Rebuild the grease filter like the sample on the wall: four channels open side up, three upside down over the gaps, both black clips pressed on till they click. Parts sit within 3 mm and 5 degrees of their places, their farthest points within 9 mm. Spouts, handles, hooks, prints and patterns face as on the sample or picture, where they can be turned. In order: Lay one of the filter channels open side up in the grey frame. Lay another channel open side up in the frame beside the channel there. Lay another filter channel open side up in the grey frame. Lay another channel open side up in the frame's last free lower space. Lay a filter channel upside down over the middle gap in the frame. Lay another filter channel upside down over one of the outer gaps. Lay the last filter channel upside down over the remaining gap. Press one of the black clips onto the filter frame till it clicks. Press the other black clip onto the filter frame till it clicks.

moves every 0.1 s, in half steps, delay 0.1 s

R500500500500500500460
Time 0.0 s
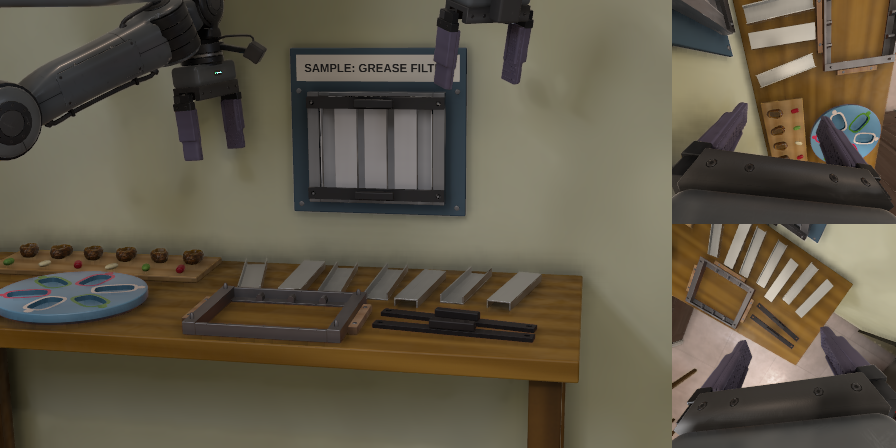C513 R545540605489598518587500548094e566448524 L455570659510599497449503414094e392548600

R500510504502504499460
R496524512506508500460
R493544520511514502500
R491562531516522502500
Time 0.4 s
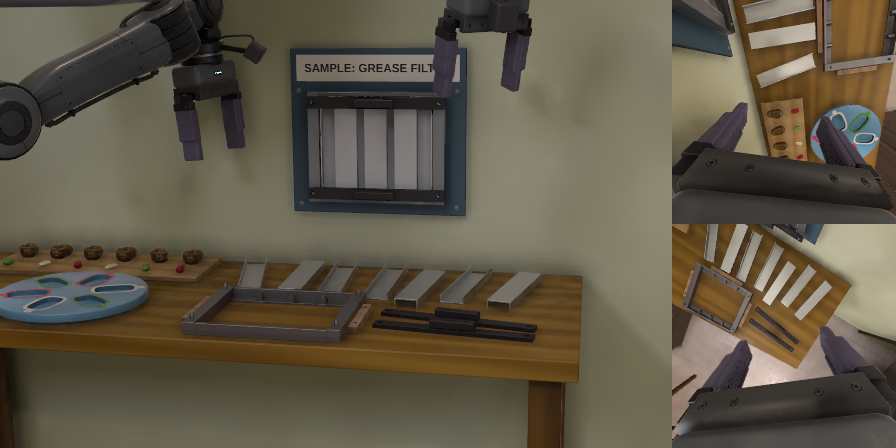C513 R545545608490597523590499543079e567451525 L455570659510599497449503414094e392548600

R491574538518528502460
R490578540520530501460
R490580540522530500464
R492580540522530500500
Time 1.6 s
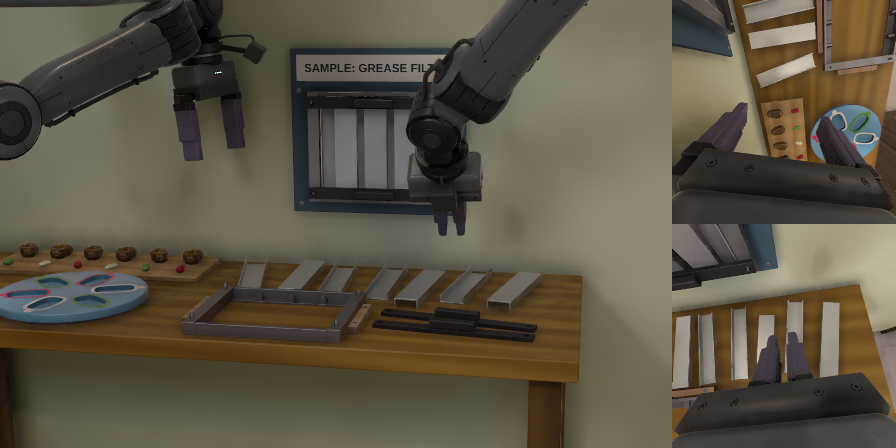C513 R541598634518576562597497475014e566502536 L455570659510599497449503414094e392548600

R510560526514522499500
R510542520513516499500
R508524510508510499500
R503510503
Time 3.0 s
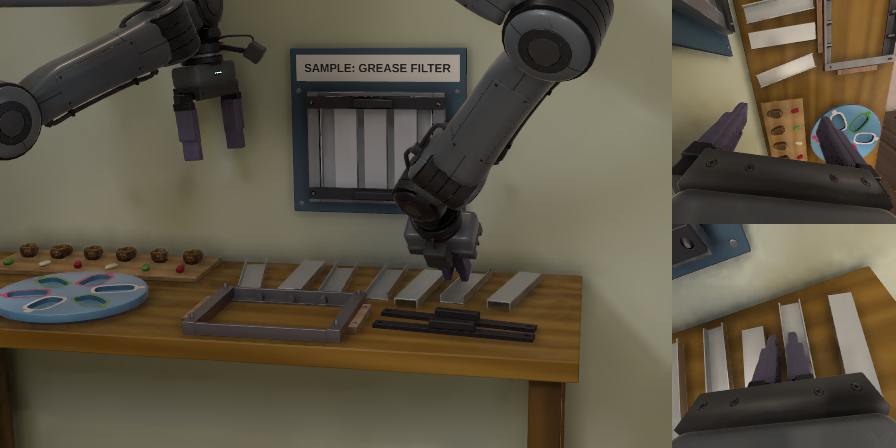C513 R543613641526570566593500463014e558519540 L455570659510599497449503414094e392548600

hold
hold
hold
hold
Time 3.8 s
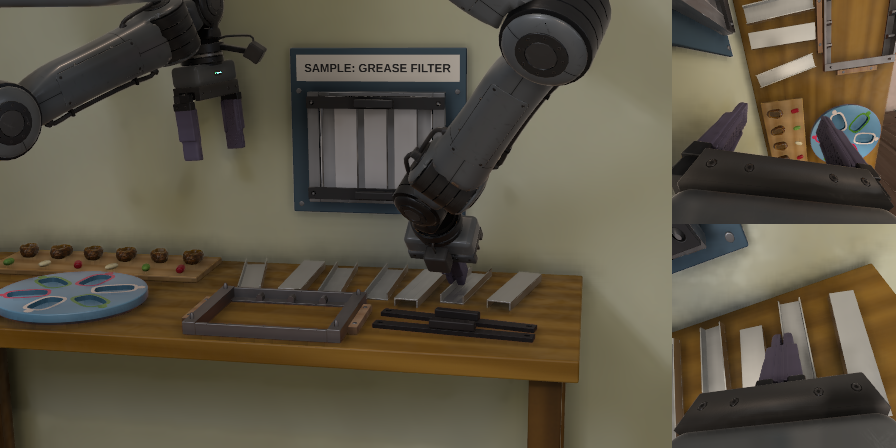C513 R543614641526570566593500463003e558519540 L455570659510599497449503414094e392548600

hold
hold
R500482500
R497464497
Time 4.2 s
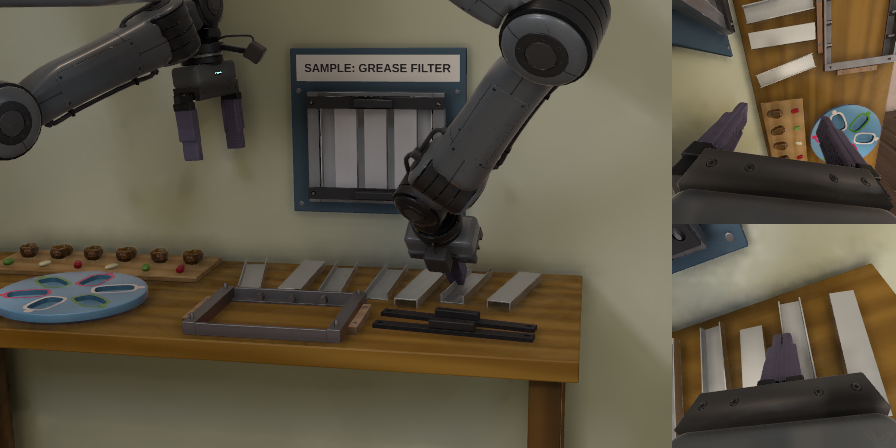C513 R543612641526570566593500463000e558518539 L455570659510599497449503414094e392548600

R485446489498496501500
R467440476496492500500
R444458460496492500500
R423482446496492501500
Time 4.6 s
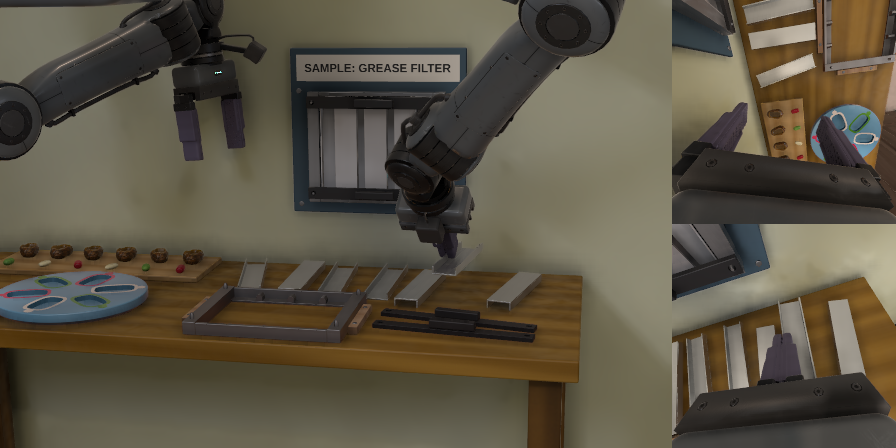C513 R537601636524572565594499467000e562510536 L455570660510599497449503414094e392548600

R414498439499492503500
R417502440498494501500
R417502440498494501500
R415502441498494501500
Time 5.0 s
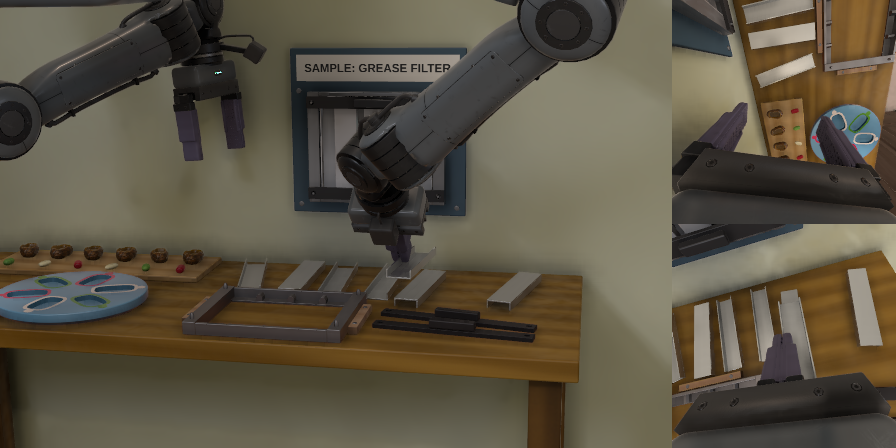C513 R518601622519573565596500472000e560514532 L455570660510599497449503414094e392548600

R416504438496494500500
R417504440496492501500
R421508445498492501500
R432514451500494500500
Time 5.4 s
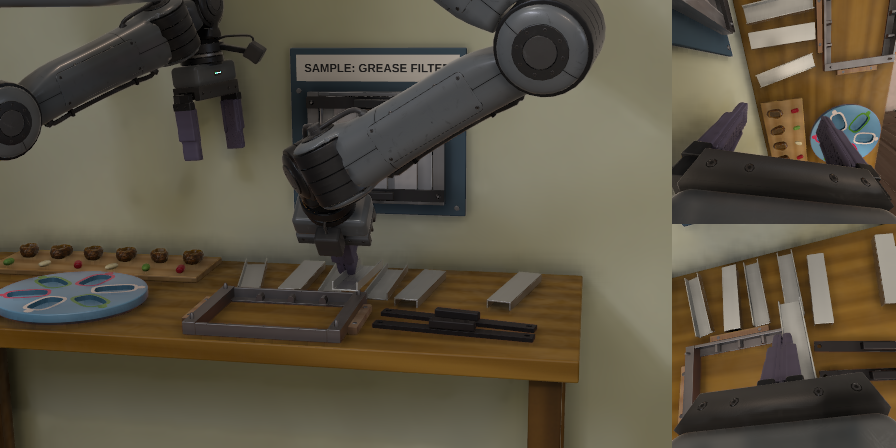C513 R500602609515575564597500477000e552524528 L455570659510599497449503414094e392548600

R453522467
R477526485500498500500
R493518494
R499506498
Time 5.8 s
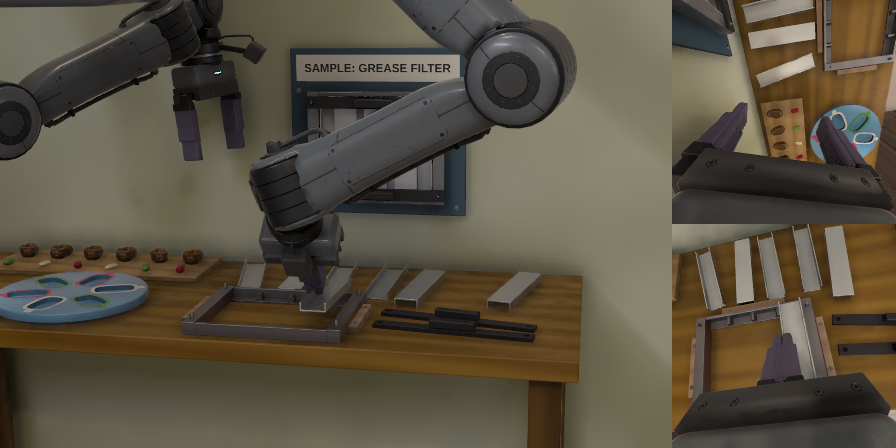C513 R493606604514575565598500479000e547529525 L455570660510599497449503414094e392548600

hold
hold
R501500502
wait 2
R501500502
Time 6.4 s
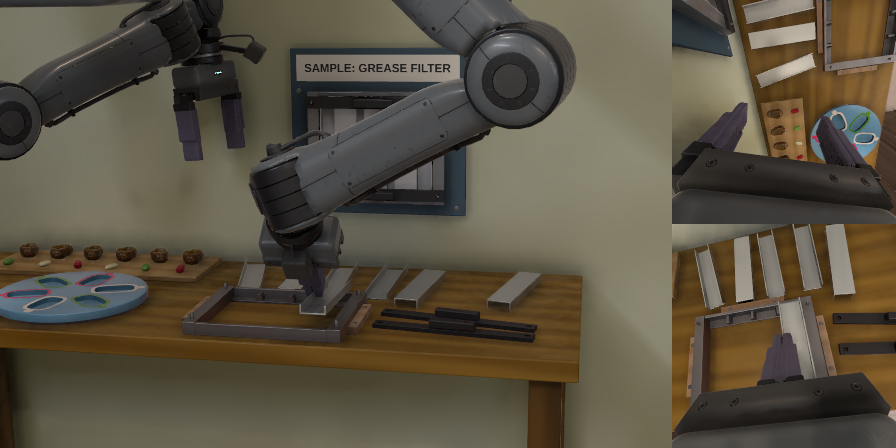C513 R493606604514575565598500479000e547529525 L455570659510599497449503414094e392548600

hold
hold
hold
R501508502
R501516504499502498500
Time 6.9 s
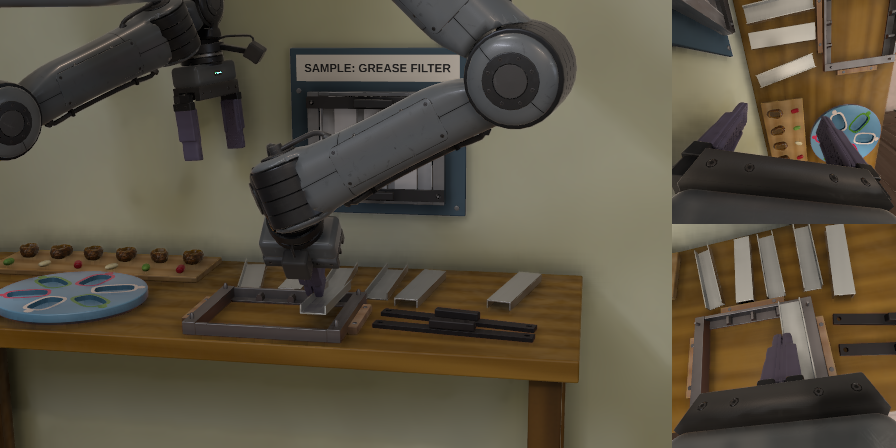C513 R493607604514575565598500479000e547529526 L455570659510599497449503414094e392548600

R500518504
R499520503502500499500
R503518501506500500500
R502516499510500498514
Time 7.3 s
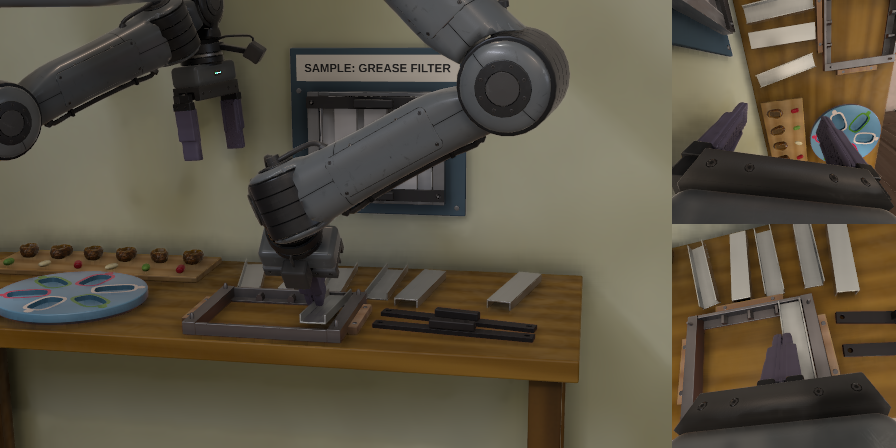C513 R493611605515574565598500478000e545531526 L455570659510599497449503414094e392548600

R499510498508500499500
R499504498
R502500499502500499500
hold
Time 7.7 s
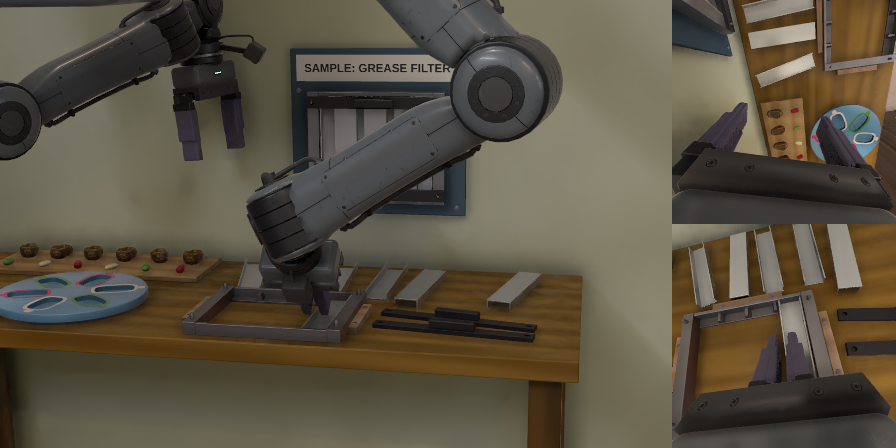C513 R493613605515571569598500478015e543533525 L455570659510599497449503414094e392548600

hold
hold
hold
R500500500
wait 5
R499500498
hold
hold
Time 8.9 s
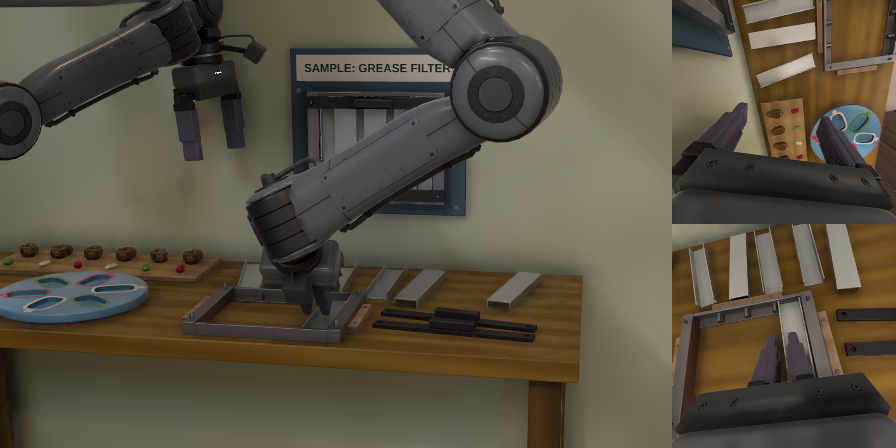C513 R493613605515571569598500478015e543533525 L455570659510599497449503414094e392548600

hold
R500488500
R501474502
R505460507
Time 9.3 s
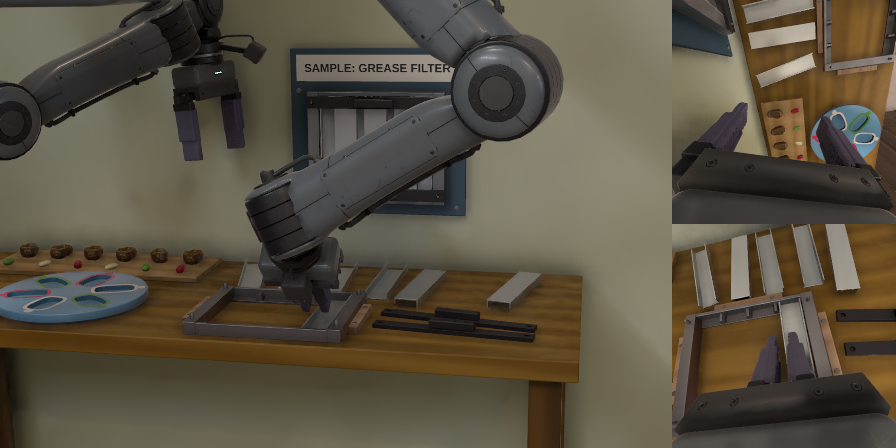C513 R493610605515571569598500478015e544532525 L455570659510599497449503414094e392548600

R508452514e519486510
R520458541500502500500e524482523
R535470568
R543486584
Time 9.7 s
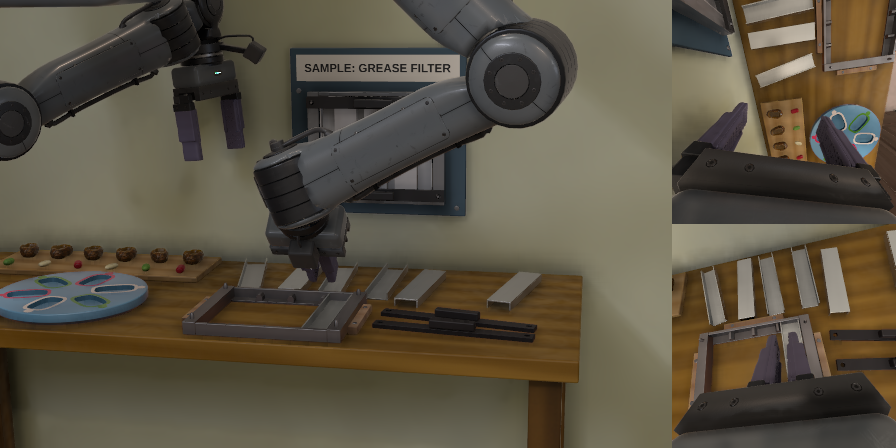C513 R498601613516571569597500477015e549528529 L455570659510599497449503414094e392547600

R547498587
R547504587498502501500
R546506585
R542514580
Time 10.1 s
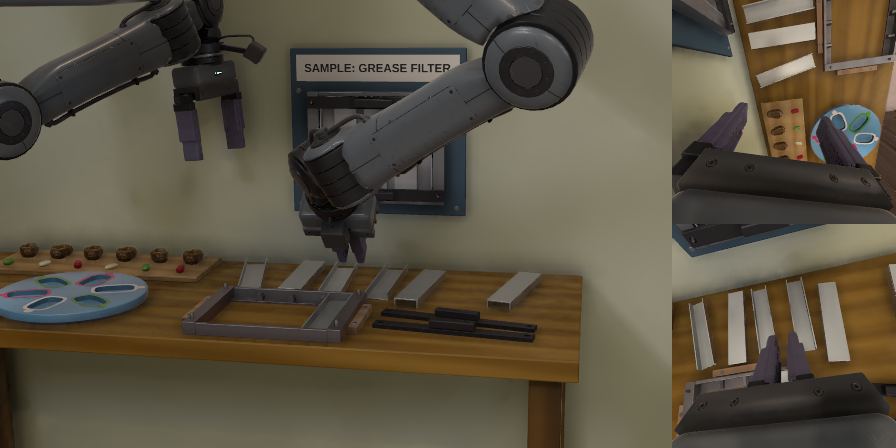C513 R508602633517571568597500476015e553524537 L455570659510599497449503414094e392548600

R537524567
R524530546
R513526527
R504516511500500500500
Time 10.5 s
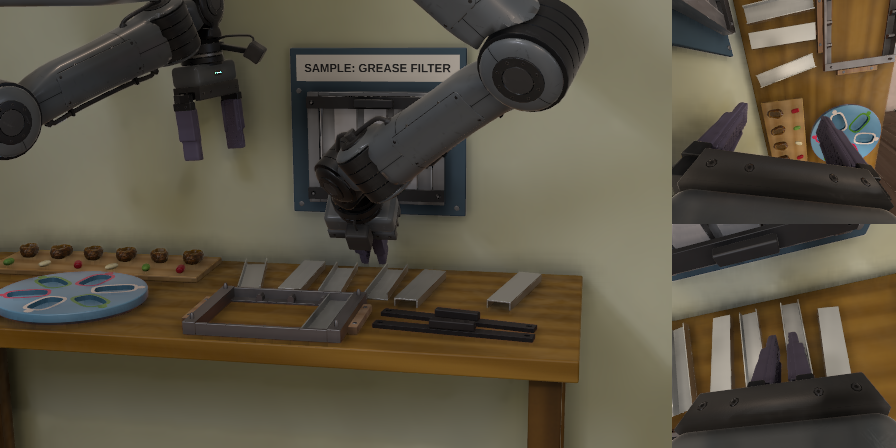C513 R514607644517571568597500476015e552526542 L455570660510599497449503414094e392547600

hold
hold
hold
R502510506
R502520512
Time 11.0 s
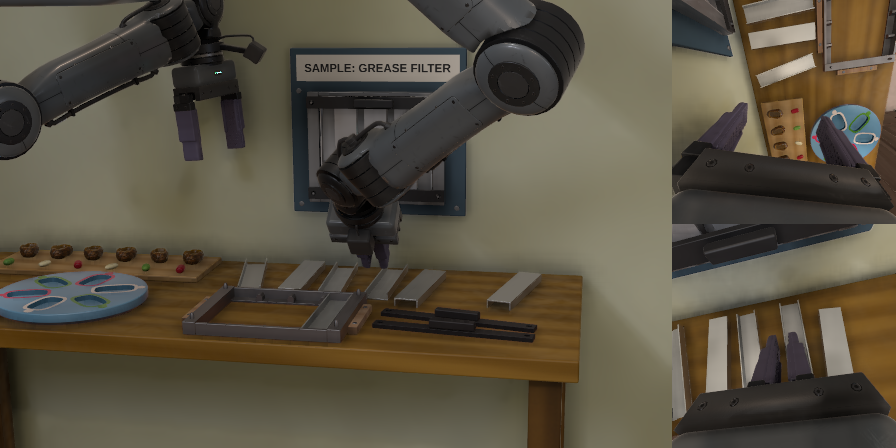C513 R514608644517571568597500476015e551527543 L455570659510599497449503414094e392547600

R501522513
R501520508500500500496
R501516504
R501508502
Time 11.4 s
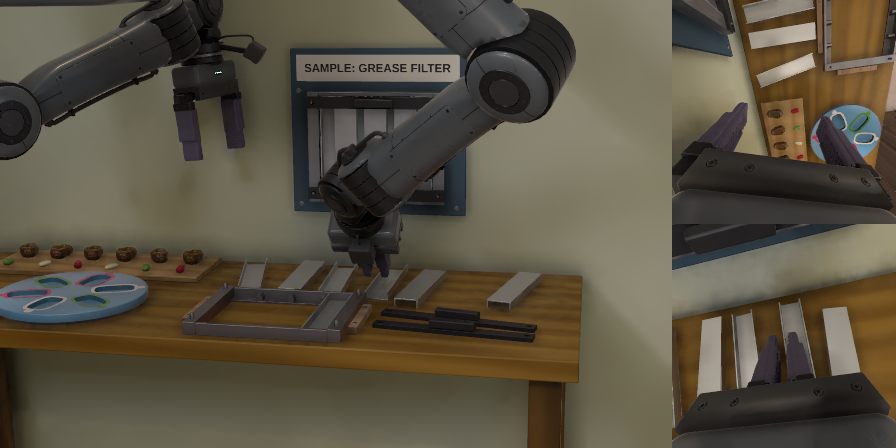C513 R514613647517571568597500476015e549530545 L455570659510599497449503414094e392547600

R500504500
hold
R499500498500500500497
hold
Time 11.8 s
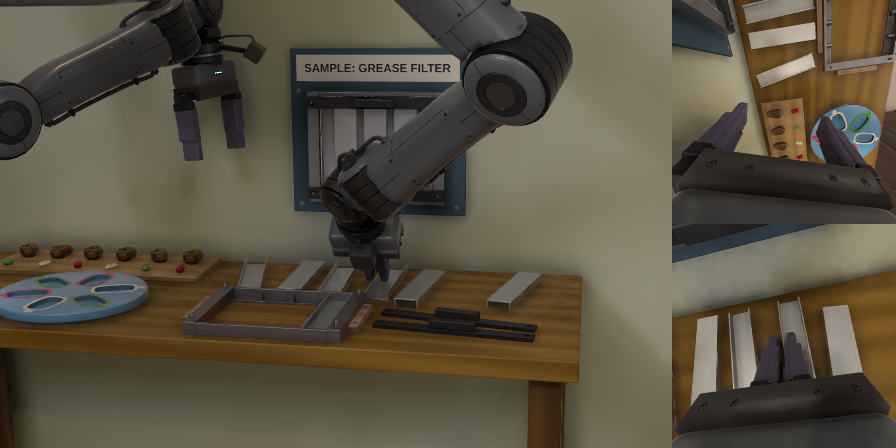C513 R515614647517571568597500476005e549530545 L455570659510599497449503414094e392547600

R500500500500500500497
hold
hold
R500482500
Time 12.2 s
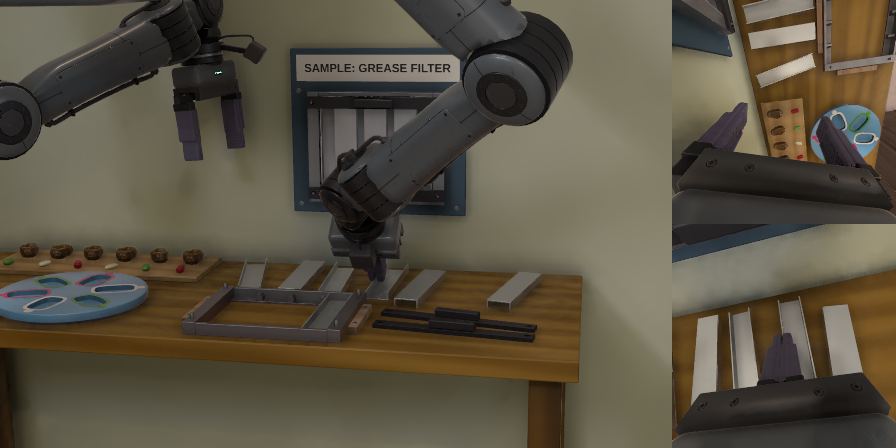C513 R515614647517571568597500476001e549530545 L455570659510599497449503414094e392547600

R497462499
R488446485498500501500
R474440467496498501500
R457458444496498501500
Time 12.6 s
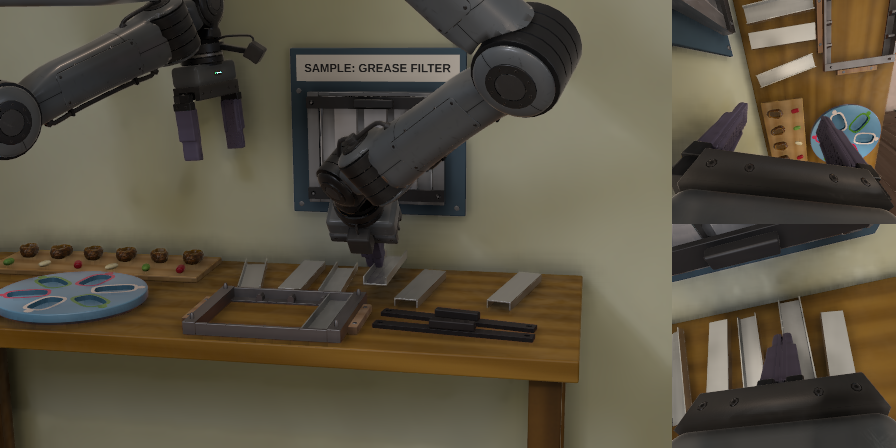C513 R512604644516572568597500476001e553525542 L455570660510599497449503414094e392547600

R442482428496498501500
R432498419
R432504419497500499500
R434504418496500500500
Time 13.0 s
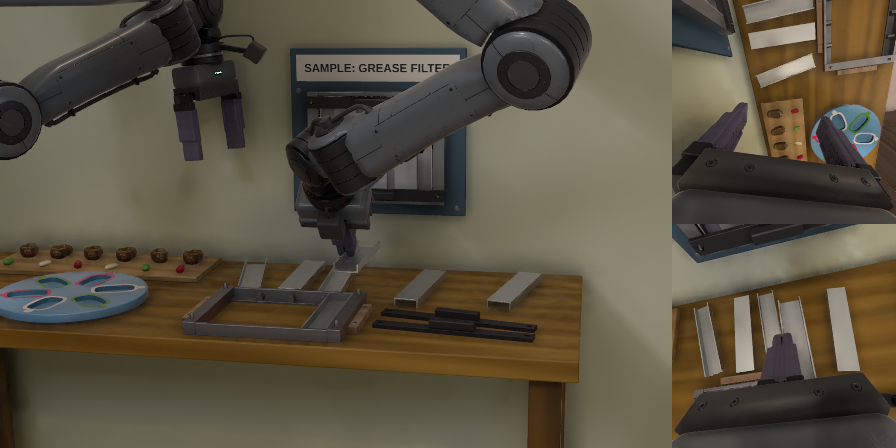C513 R500601628515574566597500478001e550528537 L455570659510599497449503414094e392547600

R435504420
R441510424498498501500
R446516433
R466522455497500499500
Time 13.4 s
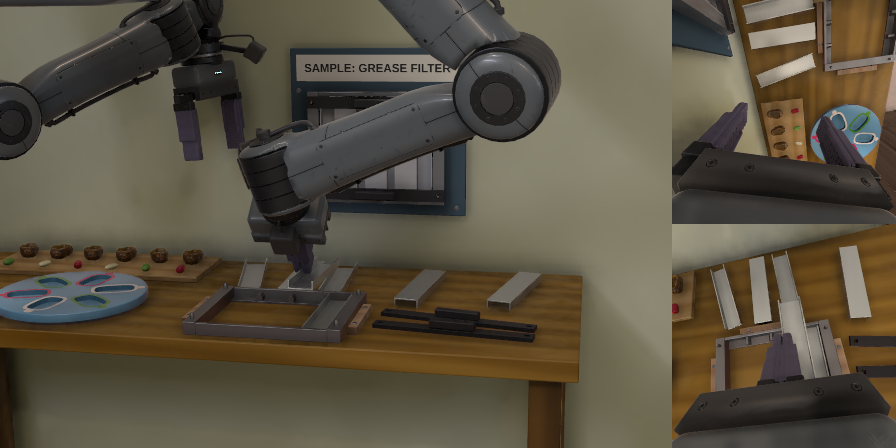C513 R486602611514575564598500479001e541536531 L455570659510599497449503414094e392547600

R482528477
R495518493
hold
hold
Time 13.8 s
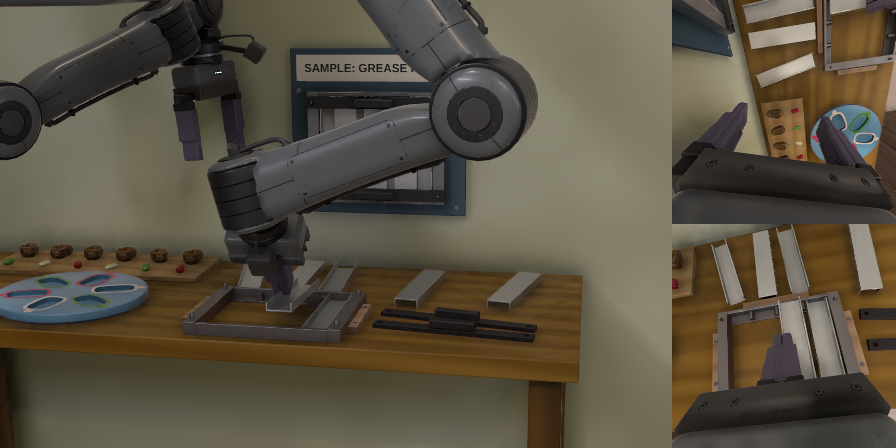C513 R482606606514576564598500479001e538538530 L455570659510599497449503414094e392547600

hold
R501508502
R499516503
R500518504
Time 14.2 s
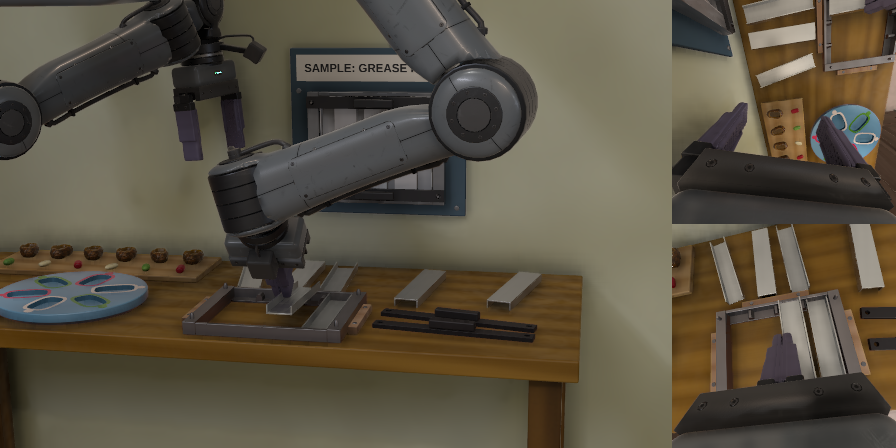C513 R482608607514576563598500479001e538538530 L455570659510599497449503414094e392547600

R500520504503500501500
R501518502506500500500
R499516498510500498513
R499510498508500499500
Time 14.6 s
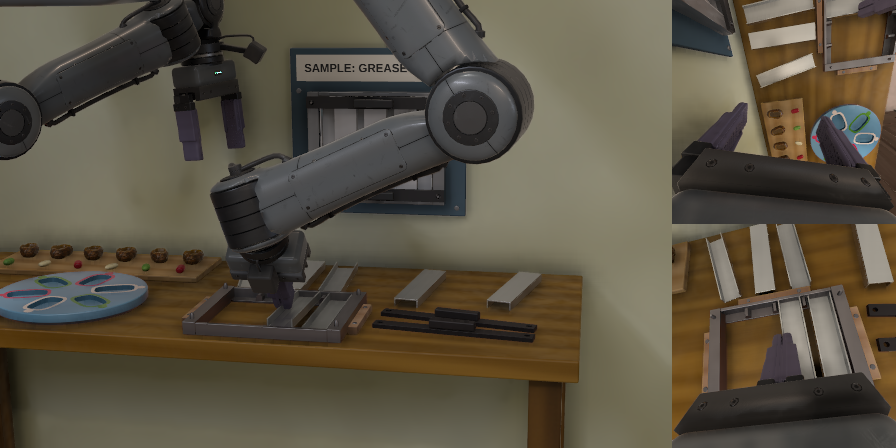C513 R482612607515573567598500479001e537539530 L455570659510599497449503414094e392547600

R499504498506500498500
hold
hold
hold
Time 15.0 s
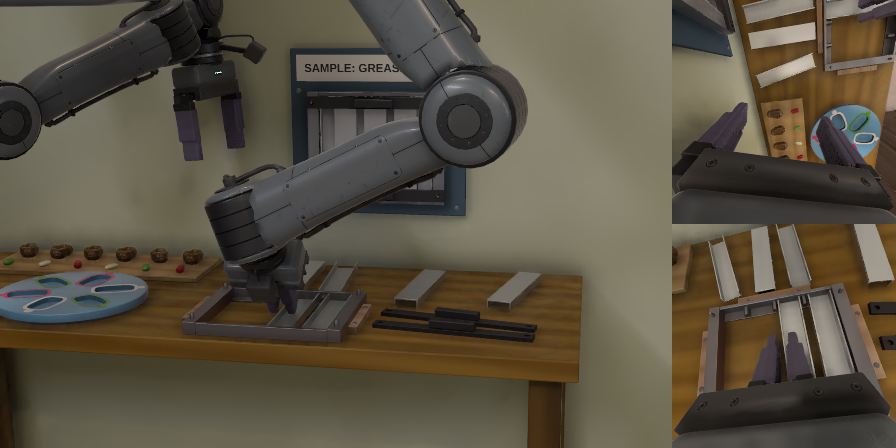C513 R482613607515571569598500479014e536540530 L455570659510599497449503414094e392547600

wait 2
R500488500
R501472502
R504458505
R508452514500498500500
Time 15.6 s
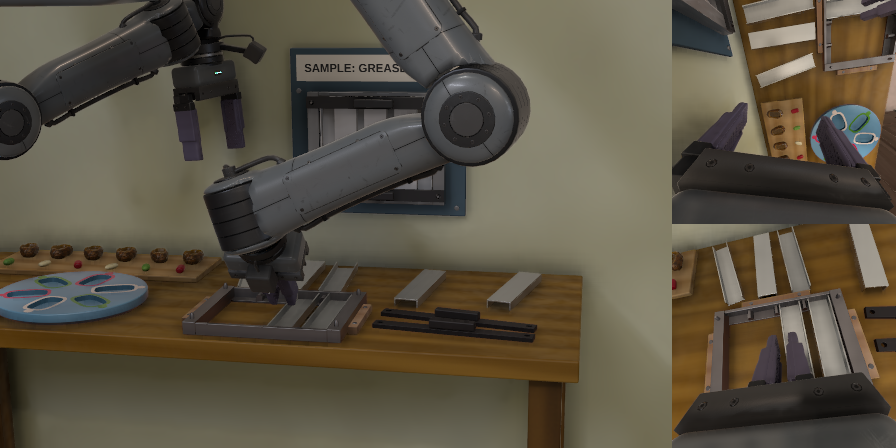C513 R482607607515571569598500479014e537539529 L455570659510599497449503414094e392547600

R522458541
R538470569500498500500
R545486583500496500500
R548500586
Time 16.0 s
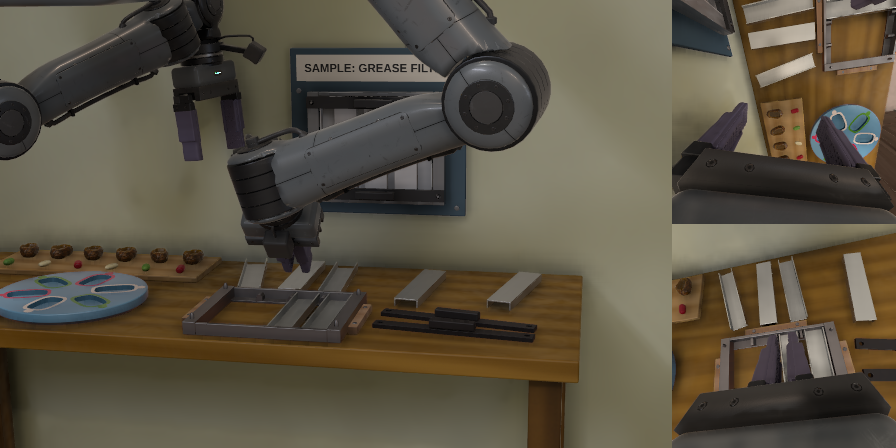C513 R489601620514571569598500481014e544534535 L455570660510599497449503414094e392548600

R550506586500496500500
R548506584
R545514577
R539524568501498502500
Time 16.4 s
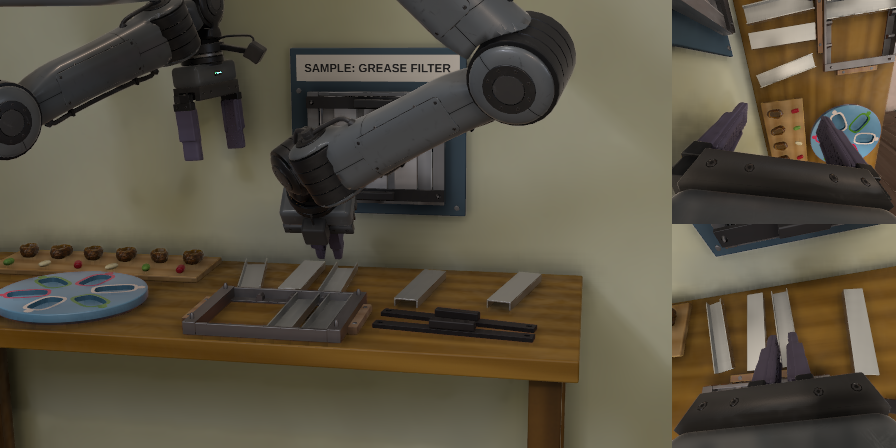C513 R500603639513571569598499482014e550529542 L455570660510599497449503414094e392548600

R525528548
R515526527
R506516510
hold
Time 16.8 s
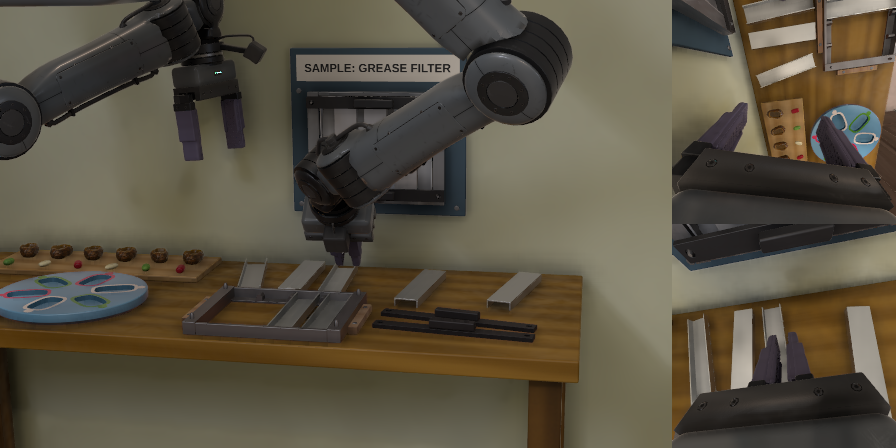C513 R504608646512571569599500483014e549530546 L455570659510599497449503414094e392547600

hold
hold
R500512504
R501522513498498501500
R501524513
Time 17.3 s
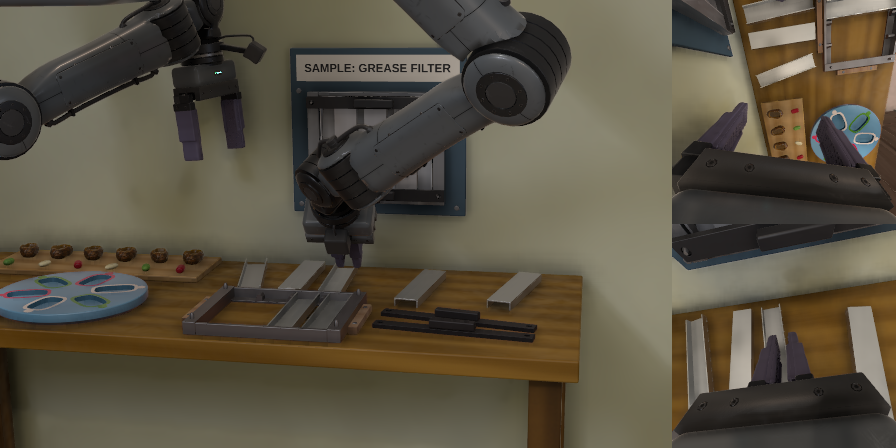C513 R504610647511571569599500483014e548531546 L455570659510599497449503414094e392547600

R501518508500500500496
R499514503
R500508500
R502504499
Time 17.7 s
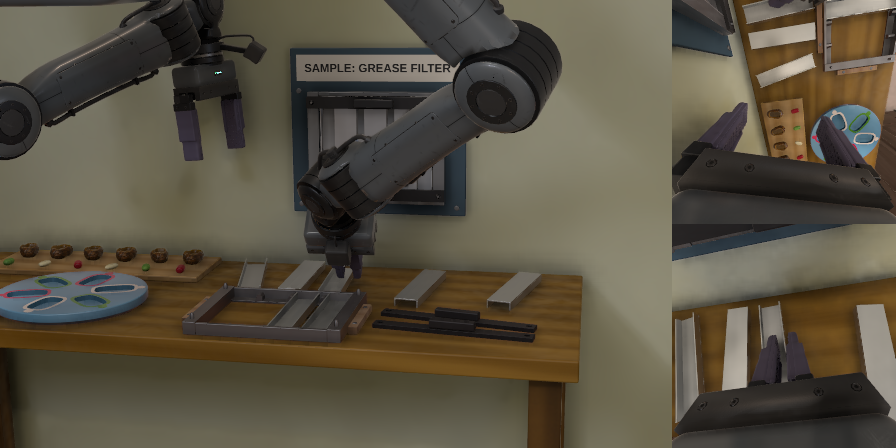C513 R504613649511571569599500484013e546532547 L455570659510599497449503414094e392547600

R500502500500500500497
hold
R500500500500500500497
hold
